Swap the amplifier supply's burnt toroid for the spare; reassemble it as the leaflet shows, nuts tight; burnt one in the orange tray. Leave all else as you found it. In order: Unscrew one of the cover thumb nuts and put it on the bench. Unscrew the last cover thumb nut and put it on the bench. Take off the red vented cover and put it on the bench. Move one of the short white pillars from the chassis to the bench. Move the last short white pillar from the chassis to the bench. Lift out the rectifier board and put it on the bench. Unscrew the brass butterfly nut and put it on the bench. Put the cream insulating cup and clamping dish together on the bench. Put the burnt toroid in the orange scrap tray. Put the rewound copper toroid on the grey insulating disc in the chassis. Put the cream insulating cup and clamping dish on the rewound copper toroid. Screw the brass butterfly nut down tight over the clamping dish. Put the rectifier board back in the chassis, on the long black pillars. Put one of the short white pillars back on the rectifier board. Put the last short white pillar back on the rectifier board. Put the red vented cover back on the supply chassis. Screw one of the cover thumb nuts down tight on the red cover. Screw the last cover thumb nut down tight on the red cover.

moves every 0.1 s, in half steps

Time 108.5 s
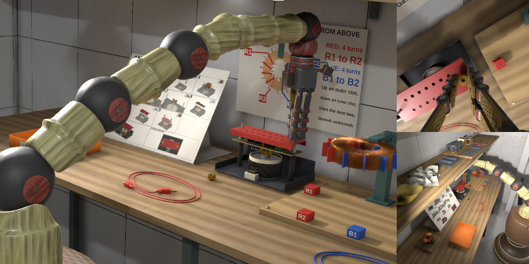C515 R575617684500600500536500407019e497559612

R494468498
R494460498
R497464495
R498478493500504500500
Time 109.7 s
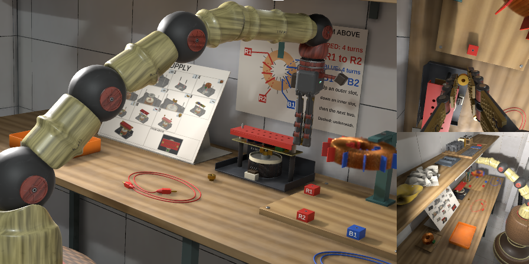C515 R578618666499600501449500414019e494546601

R435562450498612499500
R425560463498614499500
R423568474499610502500
R427580482499602502500
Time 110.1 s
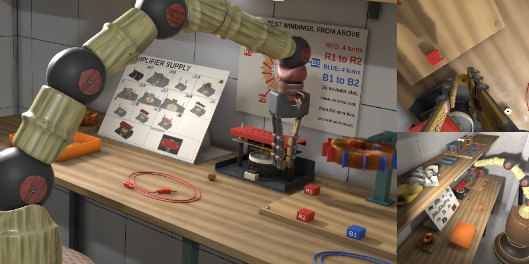C515 R564632658500600501403501476019e484535594

R443582488499578502500
R463572491500550500521
R481552495500524500500
R493534497
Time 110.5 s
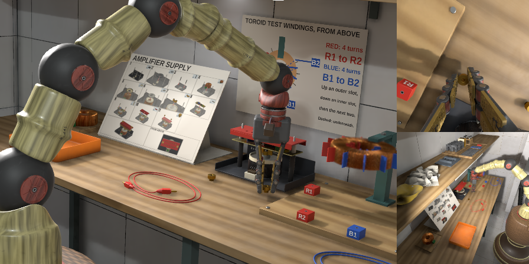C515 R555648656500600500401500517019e481535594

R498514499500502500500
hold
hold
hold
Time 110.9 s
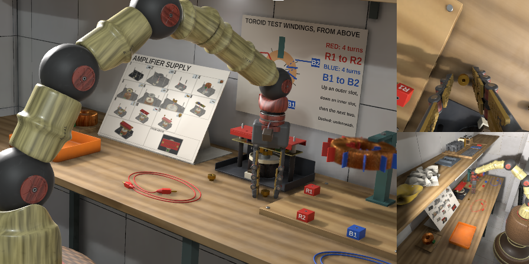C515 R555650656500600500402500518040e482536595

hold
hold
R498492499
R498480499
R498460499
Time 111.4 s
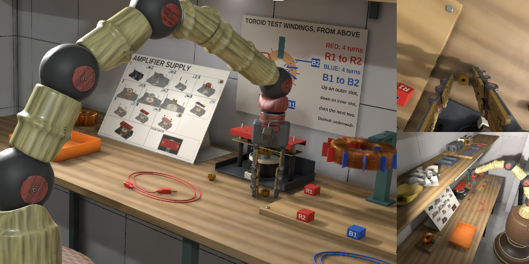C515 R555649656500600500402500518040e482536595

R498444499
R498438499
R498442499
R498456499
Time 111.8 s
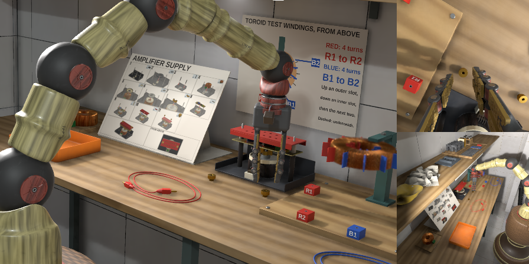C515 R555639656500600500402500517040e479532593

R503468500500500500540
R512476502500500500540
R525474504500500500540
R545462508500504500540
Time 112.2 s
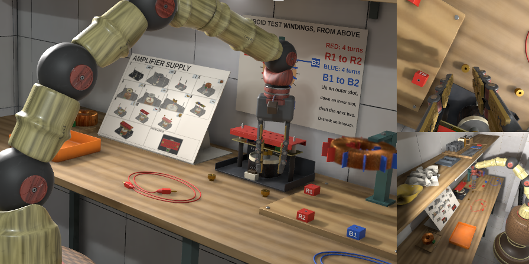C515 R558632657500600500402500517040e480532593

R564446513500512500540
R576432520500538500540
R578430527500568500540
R572438535500588500533
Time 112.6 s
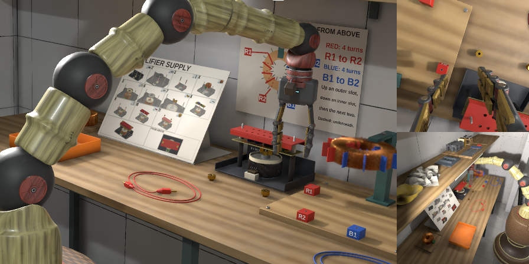C515 R572620661500600500409500542066e490540597

R563452540501596498500
R540470552501600498500
R513484564500600497500
R481494569498602499500
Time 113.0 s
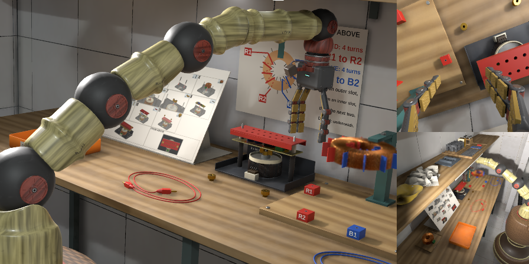C515 R582614672500600500456500590090e500556606

R455498566500604500500
R438496558501606498500
R432494553501604498500
R434498547500594500500
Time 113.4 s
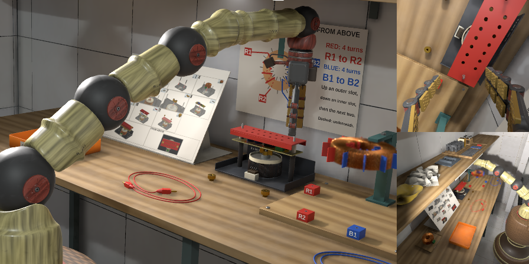C515 R573614683500600500520500598090e495557612

R441508542500580500500
R446512539500554500500
R450510537502528501500
R462512534
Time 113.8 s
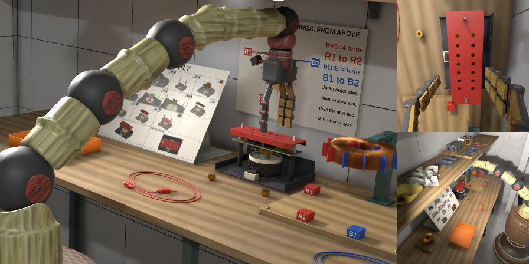C515 R561616693500600500565500576090e489554616

R477514528
R490508515501500498500
hold
R498494496
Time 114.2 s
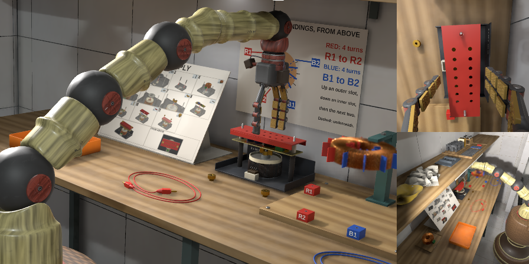C515 R558618698500600500566500575090e488555618

hold
R500500497
R500508497
R501518496499500502474
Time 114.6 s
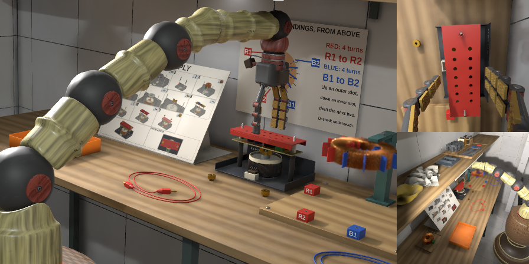C515 R558619698500600500566500575090e488556618

R499522494
R498520496
R498508496
hold
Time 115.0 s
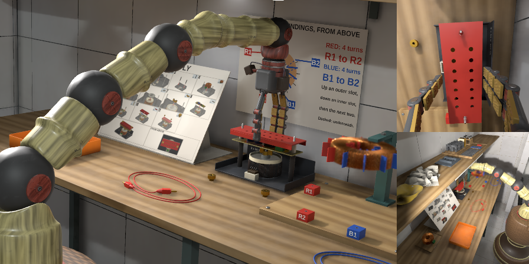C515 R558623698499600499566501575083e488557618

hold
hold
hold
hold
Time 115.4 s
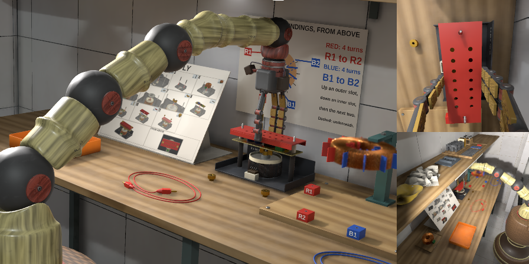C515 R558623698500600500566500575071e488557618

R498498496500500500490
hold
hold
R501500496
hold
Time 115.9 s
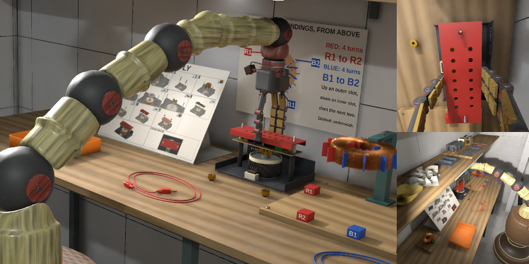C515 R558623698500600500566500575071e488557618

hold
hold
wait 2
R498490496
R498476496
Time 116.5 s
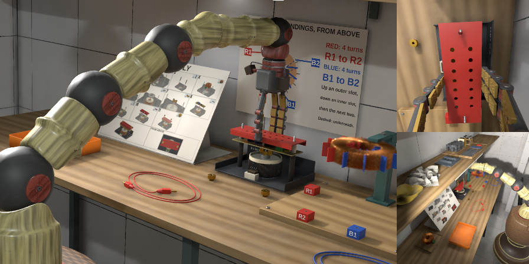C515 R558623698500600500566501575071e489557619

R498454496
R499438494
R499446494
R495464496502498501500
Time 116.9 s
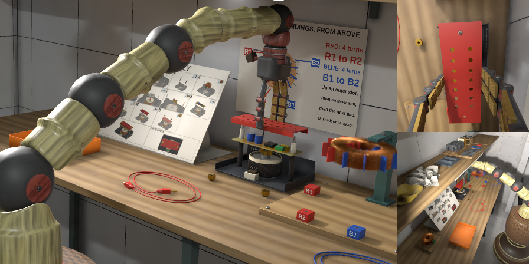C515 R558613698500600500566500575071e489557619

R488484506500494500500
R475492516500488500500
R458498527500480500500
R444500535500474500500
